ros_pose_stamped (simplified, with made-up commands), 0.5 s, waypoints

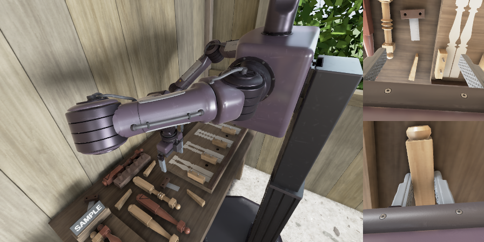R 521 -121 820, 0 0 -100, 97 25 0, 29. L 316 209 971, 0 -1 -100, 0 -100 1, 110. Base. Camera -32 596 1546, 48 -65 -59, -83 -56 -6
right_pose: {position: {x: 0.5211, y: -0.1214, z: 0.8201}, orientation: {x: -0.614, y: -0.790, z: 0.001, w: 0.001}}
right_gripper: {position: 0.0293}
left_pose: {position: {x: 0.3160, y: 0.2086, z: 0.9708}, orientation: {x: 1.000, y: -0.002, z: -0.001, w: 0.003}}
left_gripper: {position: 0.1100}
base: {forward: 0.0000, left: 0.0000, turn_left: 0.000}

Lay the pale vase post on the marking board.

right_pose: {position: {x: 0.5103, y: -0.1075, z: 0.8904}, orientation: {x: -0.694, y: -0.718, z: -0.033, w: 0.035}}
right_gripper: {position: 0.0001}
left_pose: {position: {x: 0.3288, y: 0.1796, z: 0.9799}, orientation: {x: 0.964, y: 0.258, z: -0.020, w: 0.064}}
left_gripper: {position: 0.0700}
base: {forward: -0.0004, left: -0.0004, turn_left: 0.000}
